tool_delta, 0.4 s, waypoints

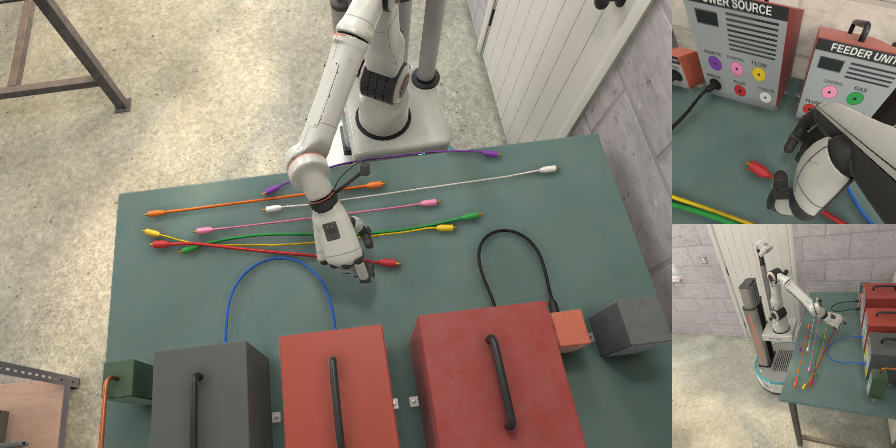R 2 1159 411, 42 91 1, 4 -1 -100, 19, tips 24 38 155, 25 95 156, 9 62 105, -14 57 94, -30 55 84. Base. Camera 2021, -7 92 40, 100 7 0

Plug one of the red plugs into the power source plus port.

R497500506500500500499t500501500i500500500m500500500r500500500l500500500 B500500500
